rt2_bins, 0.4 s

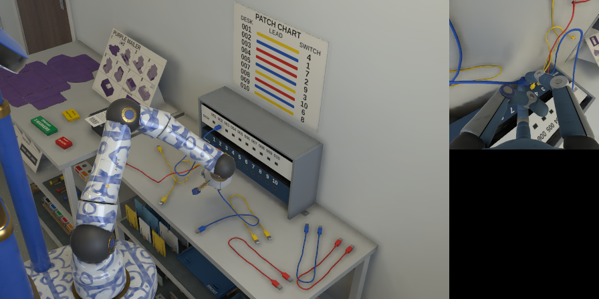R 544 187 121, 26 61 -75, 27 70 66, 19, tips 0 27 99, 12 3 143, -12 4 144. Base. Camera -183 -1025 1291, 43 68 -59, 85 -53 0

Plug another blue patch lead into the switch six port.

0 154 136 123 130 128 30 247 128 128 128 128 128 128 128 128 128 128 128 128
